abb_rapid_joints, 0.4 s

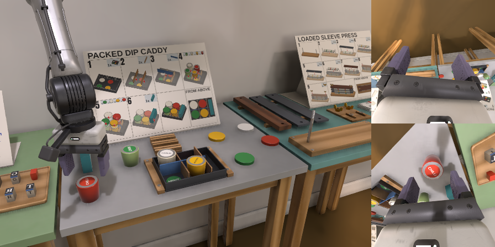R joints 8 60 -69 78 52 -33 -146, 229 -482 878, 0 0 -100, -4 -100 0, 70. L joints 17 22 -36 97 28 -97 36, 440 179 1056, 0 0 -100, 0 -100 0, 94. Torso joints 687. Base. Camera 760 -262 1231, -91 1 -42, 1 100 -1
T_ROB_R: MoveAbsJ [7.8,59.8,-69.4,78.1,51.9,-33.0,-145.9], vmax, fine, tool0;
T_ROB_R: g_MoveTo 70.2;
T_ROB_L: MoveAbsJ [17.1,22.4,-36.1,96.8,28.1,-97.4,36.3], vmax, fine, tool0;
T_ROB_L: g_MoveTo 94.0;
Set_torso [687.4];
Set_base [0.0,0.0,0.0];

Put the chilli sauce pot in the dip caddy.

T_ROB_R: MoveAbsJ [8.8,55.4,-70.7,70.4,55.0,-30.3,-150.8], vmax, fine, tool0;
T_ROB_R: g_MoveTo 30.2;
Set_base [0.0,0.1,0.0];
